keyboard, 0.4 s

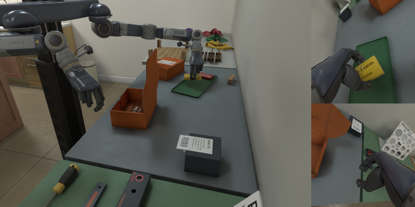R -225 370 661, 0 100 0, 82 0 -57, 28, tips 15 25 124, 24 68 125, 6 69 125, -10 41 66, -22 39 60. L 218 475 1206, 0 100 0, 11 0 99, 53, tips 15 -11 124, 23 -79 125, 7 -79 125, -10 -41 56, -22 -41 51. Base. Camera 539, 0 48 88, 100 1 0

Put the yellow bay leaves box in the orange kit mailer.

R> x1 L> a43 r56 s13 q6 x15 ring 0 -2 0
